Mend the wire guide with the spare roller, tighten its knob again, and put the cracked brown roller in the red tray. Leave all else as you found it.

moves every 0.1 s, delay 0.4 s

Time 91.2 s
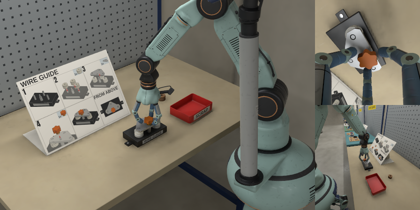C533 R494746604500600500484500401045t500470646i526515646m474515646e548619583

R500500500500492500500t500503501i498499501m502499501
Rt500504500i497498500m503498500
R500500500500510500500t500502499m503498499
R500500500500524500500t500506498i492495497m508495497
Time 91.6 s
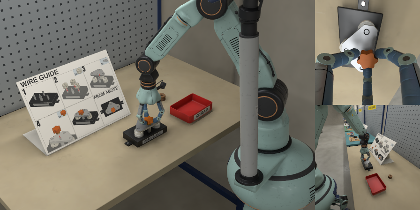C533 R494746604500600500538499408033t500475646i521512646m479512646e548620583

R500500500500540500500t500508497i489494495m511493495
R500500500500552500500t500508497
R500500500500558500500t500508497i489495495m510493495
R500500500500559500500t500509496i487494494m511492494
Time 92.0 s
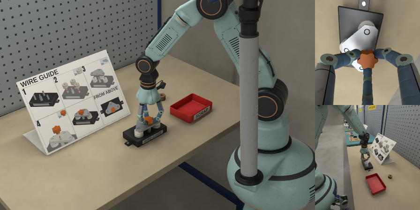C533 R494746604500600500532499405029t500478646i519510646m481512646e548620583

R500500500500559500500t500510495i486493493m513491493
R500500501500559500500
R500500501499559500500i486493493
R500499501499558500500t500510496
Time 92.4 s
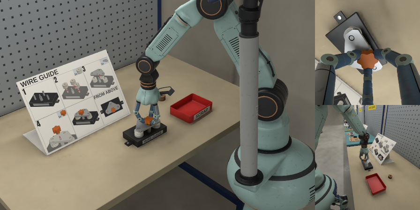C533 R494747604500600500457500410026t500479646i518510646m482511646e548619583

R500499501500560500500
R500499500500559500500
R500499501500559500500
R500500501499559500500
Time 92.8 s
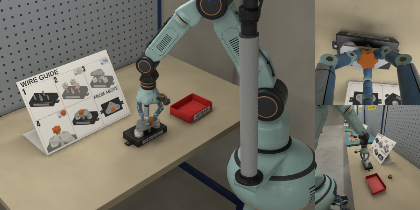C533 R494747604500600500403500475026t500480646i518510646m482511646e548620583

R500500500500559500500
R501499501500559500500
R501500501500560500500
R500500500500559500500i485494493m511491494
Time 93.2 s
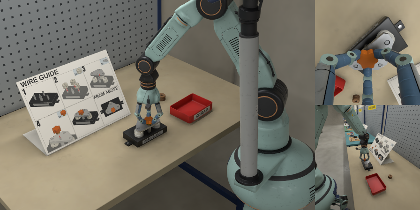C533 R494747604500600500413500549026t500479646i518510646m482511646e548620583

R500499500500559500500
R501500501499559500500
R501500500499559500500
R501500500500559500500
